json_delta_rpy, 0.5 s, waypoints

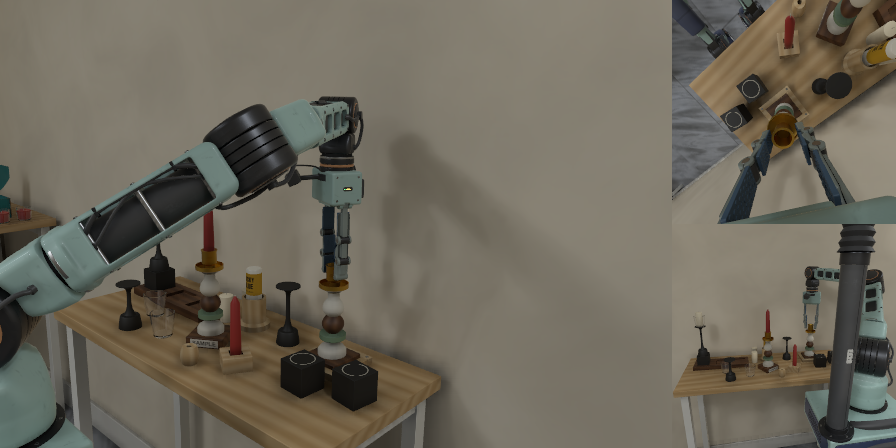R 618 -11 204, 0 -1 -100, 38 93 -1, 41. Base. Camera -158 -708 517, 73 65 -22, 67 -74 3

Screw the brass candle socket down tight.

{"arm": {"position": {"x": -0.1, "y": 0.1, "z": -0.2}, "grip": 0.00}, "base": {"forward": -0.1, "left": 0.0, "turn_left": 0.0}}
